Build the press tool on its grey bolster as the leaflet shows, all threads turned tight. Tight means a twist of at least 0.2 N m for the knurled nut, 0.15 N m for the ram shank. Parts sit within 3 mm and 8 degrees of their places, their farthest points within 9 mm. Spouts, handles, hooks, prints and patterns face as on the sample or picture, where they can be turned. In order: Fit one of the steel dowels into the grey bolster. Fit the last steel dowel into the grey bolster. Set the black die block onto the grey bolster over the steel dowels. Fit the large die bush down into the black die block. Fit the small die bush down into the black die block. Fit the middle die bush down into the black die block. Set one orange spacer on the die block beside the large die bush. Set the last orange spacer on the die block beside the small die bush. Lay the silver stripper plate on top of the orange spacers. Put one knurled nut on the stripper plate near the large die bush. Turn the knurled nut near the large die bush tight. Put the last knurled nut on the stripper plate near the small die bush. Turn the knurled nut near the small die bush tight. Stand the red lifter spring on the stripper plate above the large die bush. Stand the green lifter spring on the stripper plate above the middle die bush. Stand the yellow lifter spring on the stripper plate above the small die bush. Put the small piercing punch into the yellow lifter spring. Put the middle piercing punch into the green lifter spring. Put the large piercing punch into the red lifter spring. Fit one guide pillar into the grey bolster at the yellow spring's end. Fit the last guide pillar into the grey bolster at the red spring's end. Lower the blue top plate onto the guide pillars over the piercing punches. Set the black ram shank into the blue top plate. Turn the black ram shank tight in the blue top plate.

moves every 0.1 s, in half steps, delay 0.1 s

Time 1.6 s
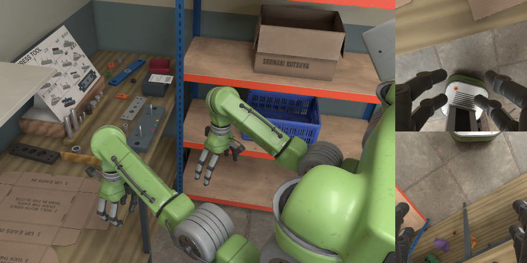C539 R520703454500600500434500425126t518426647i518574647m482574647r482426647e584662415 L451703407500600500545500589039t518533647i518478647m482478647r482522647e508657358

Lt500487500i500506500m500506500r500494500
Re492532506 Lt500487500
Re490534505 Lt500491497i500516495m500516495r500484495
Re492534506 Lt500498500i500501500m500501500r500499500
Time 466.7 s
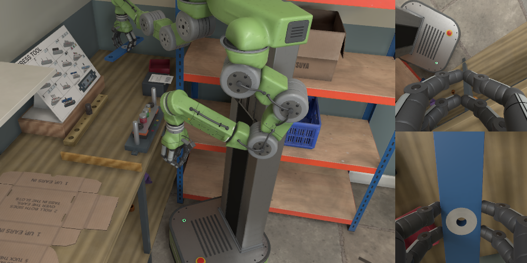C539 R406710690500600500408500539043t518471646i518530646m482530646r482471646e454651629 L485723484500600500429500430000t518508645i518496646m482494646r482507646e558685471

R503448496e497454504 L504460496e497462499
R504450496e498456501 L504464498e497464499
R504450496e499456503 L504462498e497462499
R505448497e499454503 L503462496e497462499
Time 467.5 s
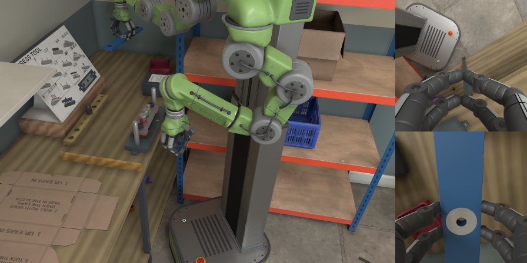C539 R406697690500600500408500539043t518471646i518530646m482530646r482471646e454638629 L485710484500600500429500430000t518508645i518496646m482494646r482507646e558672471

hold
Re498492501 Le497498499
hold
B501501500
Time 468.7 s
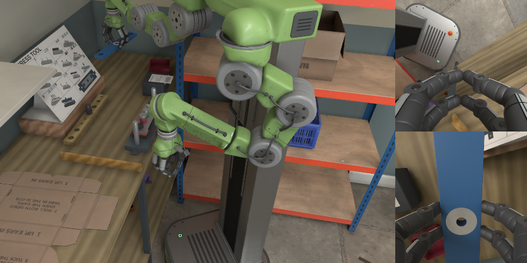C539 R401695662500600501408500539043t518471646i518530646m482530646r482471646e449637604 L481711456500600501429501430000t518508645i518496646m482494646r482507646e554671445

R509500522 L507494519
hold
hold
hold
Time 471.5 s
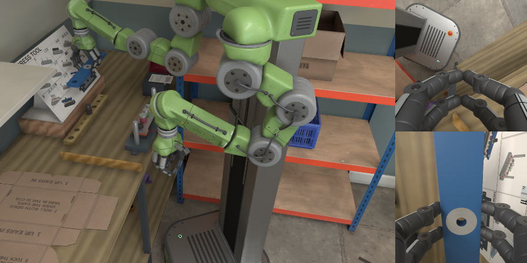C539 R382694596500600501401500516043t518471646i518530646m482530646r482471646e450649565 L481710459500600500429500430000t518508645i518496646m482494646r482507646e554672446

R501494410498490501500
R504496411500490500500e513506464
R508496411500490500500e513508464
R511496411497490499500e516510465
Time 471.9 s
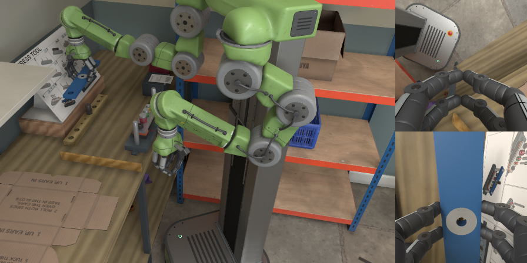C539 R382695575500600501400499508043t518471646i518530646m482530646r482471646e455652554 L481710459500600500429500430000t518508645i518495646m482494646r482507646e554672446

R515496410497490499500e517506467
R517498410500490500500e521504467
R520496411500490500500 Li500504498m500503498
R524498414498490501500
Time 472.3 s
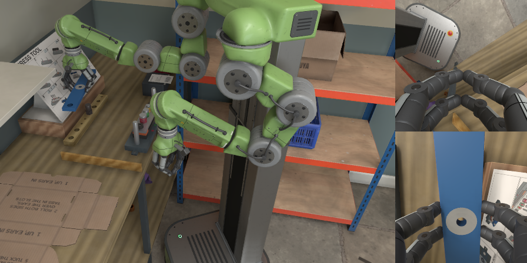C539 R385697556500600500400500500043t518471646i518530646m482530646r482471646e460654547 L481710459500600500429500430000t518508645i518495646m482494646r482507646e553672446

R528498414498488501500
R531498415498488501500 Lm500503499
R534496418499490498500
R539498417499490498500
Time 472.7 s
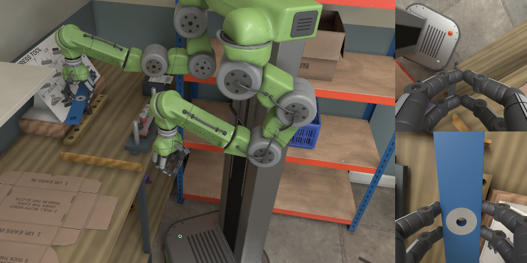C539 R391698538499600500400499492043t518471646i518530646m482530646r482471646e466655541 L481710459500600500429500430000t518508645i518496646m482493646r482507646e553672446

R542502420498488501500
R545504421498488501500
R549504424500488500500
R550506425500490500500
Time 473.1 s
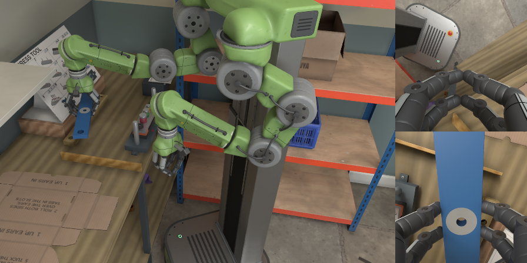C539 R398701523499600500401499485043t518471646i518530646m482530646r482471646e472657538 L481710459500600500429500430000t518508645i518496646m482493646r482506646e553672446

R551510429497488499500
R553512433497488499500
R556514434500488500500
R557516435500488500500
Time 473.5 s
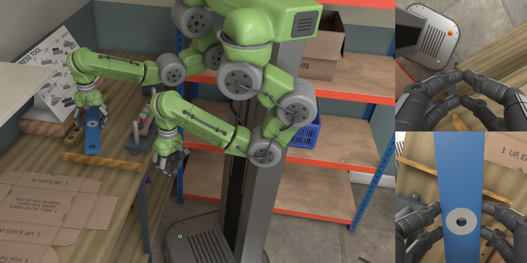C539 R411706506499600500403499475043t518471646i518530646m482530646r482471646e480661536 L481710459500600500429500430000t518508645i518496646m482493646r482506646e553672446

R558516437497488499500 Lm500504499
R553514446497490499500
R545512457500492500500
R536508468500494500500t500530489
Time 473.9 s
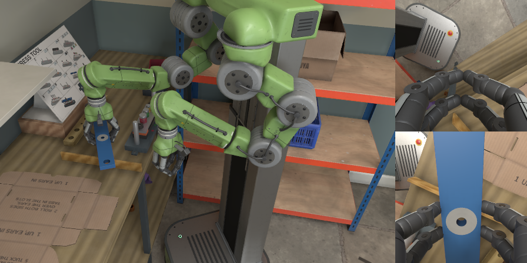C539 R421711494499600500405499468043t518471646i518530646m482530646r482471646e485663536 L481710459500600500429500430000t518508645i518496646m482494646r482507646e553672446

R525502478 Lm500504498
R512496489499498498500
R505492497500498500500
hold
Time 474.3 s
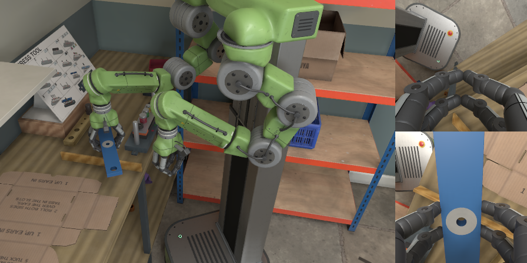C539 R424712491500600500406500466043t518471646i518530646m482530646r482471646e486663536 L481710459500600500429500430000t518508645i518496646m482494646r482507646e553672446

hold
hold
hold
R503492501
R501492502
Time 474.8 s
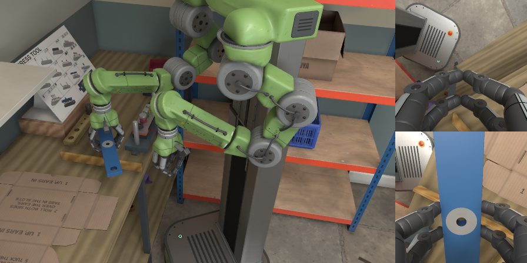C539 R424713491499600500406499466043t518471646i518530646m482530646r482471646e486663536 L481710459500600500429500430000t518508645i518496646m482494646r482507646e553672446

Re493542495 Lm500503499
Lr500497499
Re494538496
Re494538496
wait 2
B500500497
B499497487
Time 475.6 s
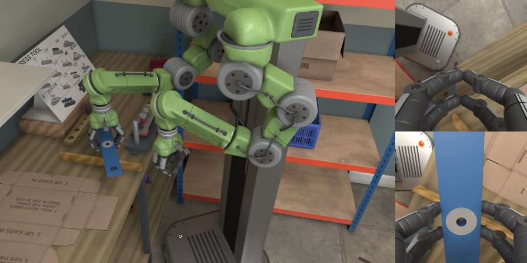C539 R424713491499600500406499466043t518471646i518530646m482530646r482471646e486664536 L481710459500600500429500430000t518508645i518496646m482494646r482507646e553672446

B498494472
B496490458
B495487446
B494485437
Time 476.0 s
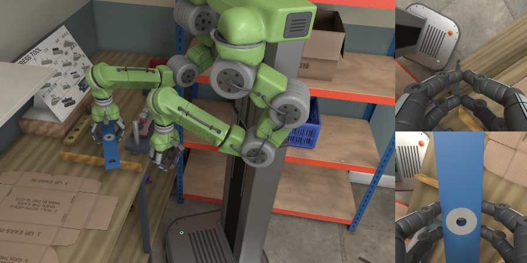C539 R424713507499600500403499477043t518471646i518530646m482530646r482471646e491664545 L477710469500600500421500439000t518508645i518496646m482494646r482507646e547672448

B494484430
R504490502 B493483426
B493483426
B494484430
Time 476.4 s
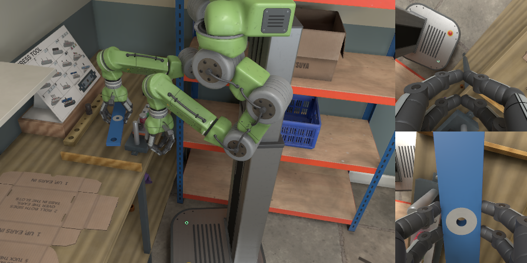C539 R428713539499600500400499498043t518471646i518530646m482530646r482471646e501664560 L471710490500600500410500457000t518508645i518496646m482494646r482507646e535672454

B495486436
Lm500504498 B495487445
B496490456
B497493470
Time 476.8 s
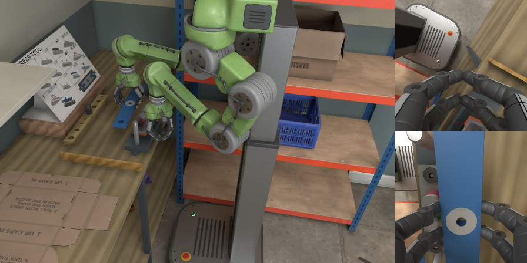C539 R435713562499600500401499515043t518471646i518530646m482530646r482471646e511664571 L470710506500600500404500473000t518508645i518496646m482494646r482507646e527672460

B499497484
R502490494500500500500 Li500503499
hold
hold
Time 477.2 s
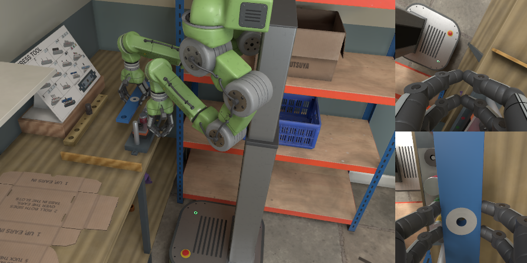C539 R437713565499600499402499518043t518471646i518530646m482530646r482471646e513664572 L470710509500600500403500476000t518508645i518495646m482494646r482507646e525672461

hold
R503490502
hold
hold
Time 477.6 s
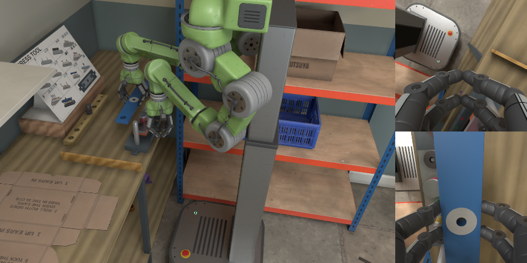C539 R437713565499600500402499518043t518471646i518530646m482530646r482471646e513664572 L470710508500600500403500475000t518508645i518495646m482494646r482507646e526672461

hold
Li500504498
hold
E511500
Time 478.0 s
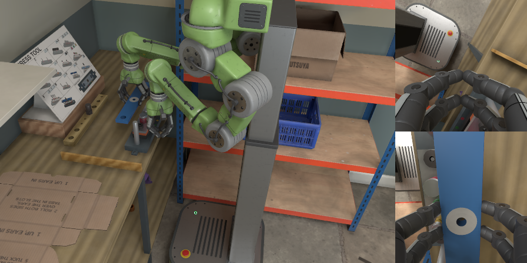C539 R437713565499600500402499518043t518471646i518530646m482530646r482471646e513664572 L470710508500600500403500476000t518508645i518495646m482494646r482507646e526672461

Lm500503499 E536499
E568499
E593499
E599499
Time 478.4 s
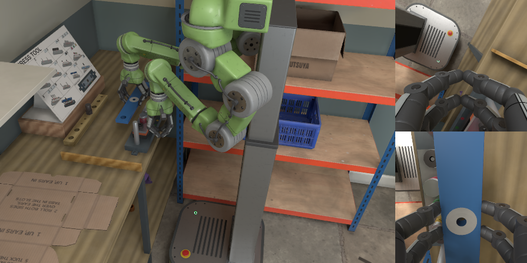C539 R437713565499600500402499518043t518471646i518530646m482530646r482471646e513664572 L470710508500600500403500476000t518508645i518496646m482494646r482507646e526672461

E583499
E552499
hold
hold
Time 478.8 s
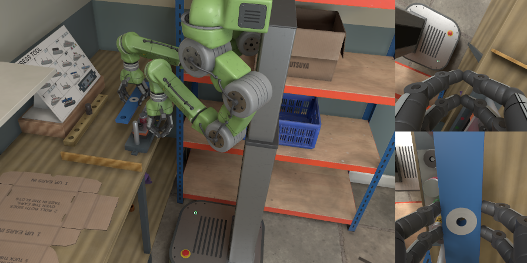C539 R437713565499600500402499518043t518471646i518530646m482530646r482471646e513664572 L470710508500600500403500476000t518508645i518496646m482494646r482507646e526672461

hold
hold
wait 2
R502480499
R500472500
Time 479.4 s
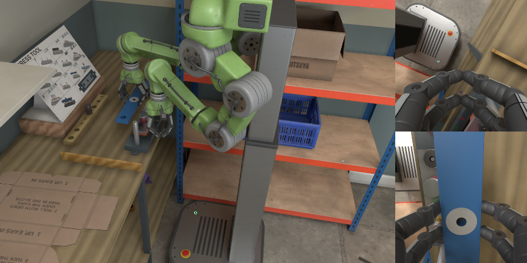C539 R437713565499600500402499518043t518471646i518530646m482530646r482471646e513664572 L470710508500600500403500476000t518508645i518496646m482494646r482507646e526672461

Re494498501
R502490499
R502496499
hold
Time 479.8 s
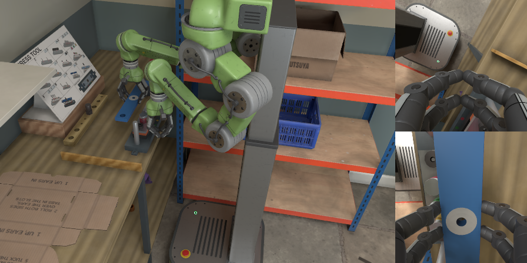C539 R436711565499600500402499518043t518471646i518530646m482530646r482471646e512664572 L470710508500600500403500476000t518508645i518496646m482494646r482507646e525672461

hold
hold
Lm500504498
Lr500496498
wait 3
R512490498
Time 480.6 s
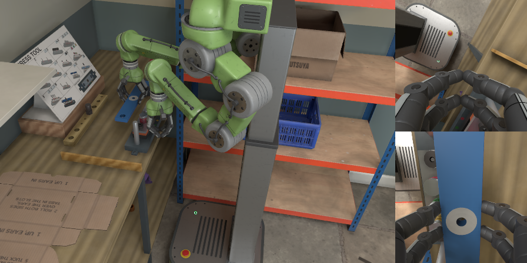C539 R436711565499600500402499518043t518471646i518530646m482530646r482471646e512664572 L470710508500600500403500476000t518508645i518496646m482494646r482507646e526672461

R525490496
R535492493 Lr500497499
R537492494
R539492493
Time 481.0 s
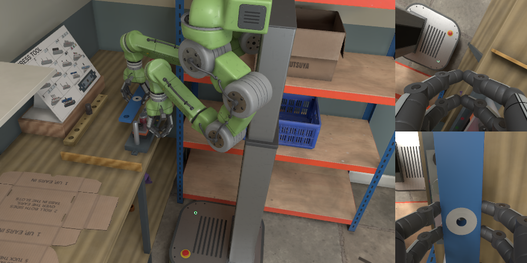C539 R442711564499600500402499518043t518471646i518530646m482530646r482471646e518664572 L470710508500600500403500476000t518508645i518496646m482494646r482507646e526672461

R537492494 Lm500503499
R529498494
R519502497
R510506497
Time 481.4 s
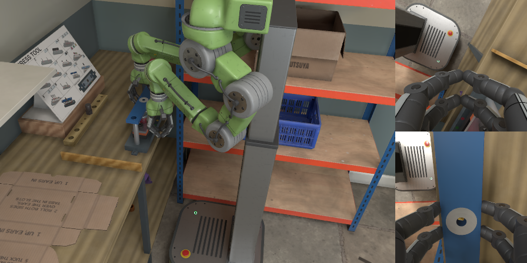C539 R448712563499600500402499518043t518471646i518530646m482530646r482471646e523665573 L470710508500600500403500476000t518508645i518496646m482494646r482507646e525672461

R504506498
R502500499
hold
hold
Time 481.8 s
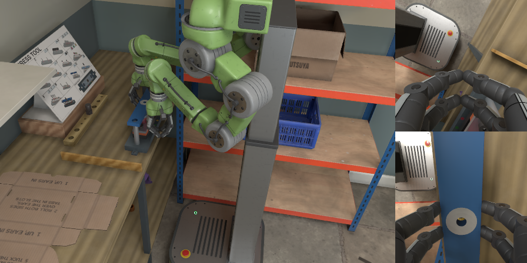C539 R448714563499600500402499517043t518471646i518530646m482530646r482471646e524666573 L470710508500600500403500476000t518508645i518496646m482494646r482507646e525672461

hold
R502496499t500535485i500452474m500452475r500546476 Li500503499
R502504499t500536484i500451472m500451473r500547475
R503508501i500450472r500548475
R503506501500498500500
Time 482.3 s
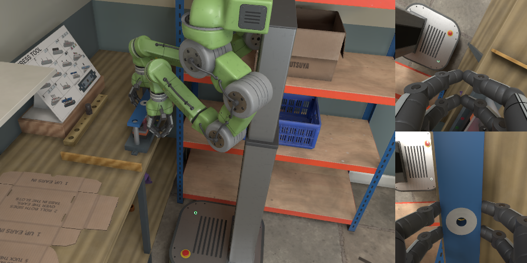C539 R448716563499600500402500518043t518471646i518530646m482530646r482471646e524667573 L470710508500600500403500476000t518508645i518495646m482494646r482507646e525672461

R502506499
R502506499
R504506498
R504506498 Lm500504498
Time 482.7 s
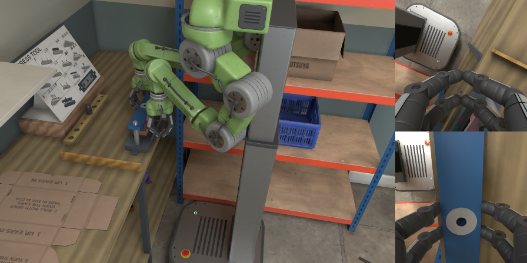C539 R448720563500600500401500517043t518471646i518530646m482530646r482471646e524669573 L470710508500600500403500476000t518508645i518495646m482494646r482507646e525672461

hold
Li500504498
R503492501 Lm500504499
hold
hold
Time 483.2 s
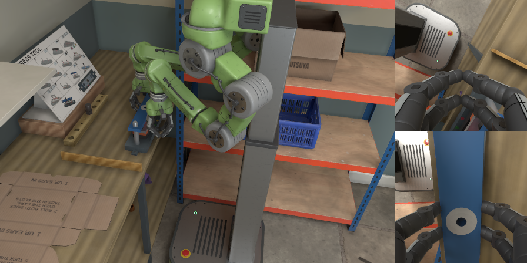C539 R448721563500600500401500517043t518471646i518530646m482530646r482471646e524669573 L470710508500600500403500476000t518508645i518496646m482494646r482507646e525672461

Lt500497499
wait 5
Lt500498499
R502498499t500523492i500467487m500467487r500532488
Rt500504499i500494499m500494499r500506499
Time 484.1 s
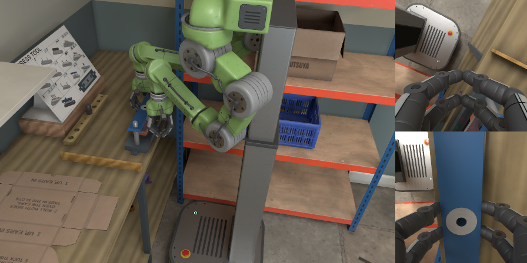C539 R448721563500600500401500517043t518471646i518530646m482530646r482471646e524669573 L470710508500600500403500476000t518508645i518495646m482494646r482507646e525672461

Rt500499500i500501500m500501500r500499500
Rt500499500i500501500m500501500r500499500
R502498499t500499500i500501500m500501500r500499500 Lm500503498
Rt500498500i500501500m500501500r500498500
R503496501t500496500i500504500m500504500r500496500e500504500
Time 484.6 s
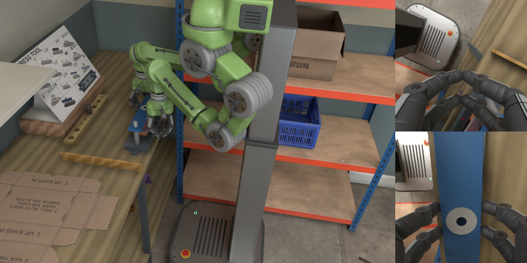C539 R448721563499600500401499517048t518468647i518533647m482533647r482468646e524669573 L470710508500600500403500476000t518508645i518495646m482494646r482507646e525672461

R503486501t500496500r500496500e497504499
R502476499m500502500e496500500
R502474499t500499500i500501500e495494498
R503478501e495494498
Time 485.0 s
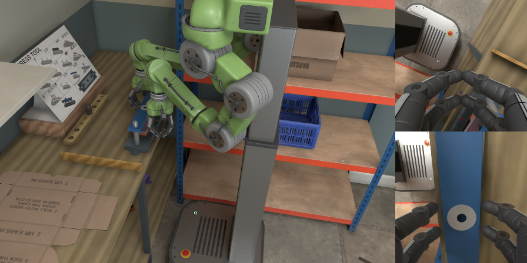C539 R448718563499600499401499517056t518464647i518536647m482536647r482465646e524670573 L470710508500600500403500476000t518508645i518495646m482494646r482507646e525672461

Re496498500 Li500503499
R500496500
hold
hold
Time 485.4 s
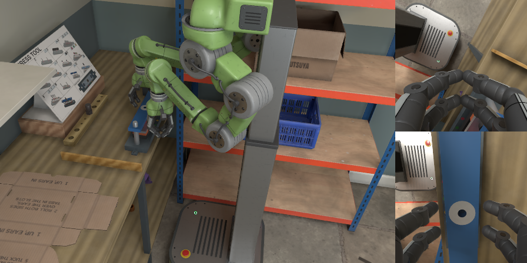C539 R448715563499600500401499517056t518464647i518536647m482536647r482464646e523669573 L470710508500600500403500476000t518508645i518495646m482494646r482507646e525672461

hold
Lm500504499
hold
Lr500496498
hold
hold
Li500504498
hold
R501500502
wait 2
R496482502500502500500t500502500i500498500m500498500r500502500e490496498
R487468505500506500500t500505500i500495500m500495500r500505500e478494498
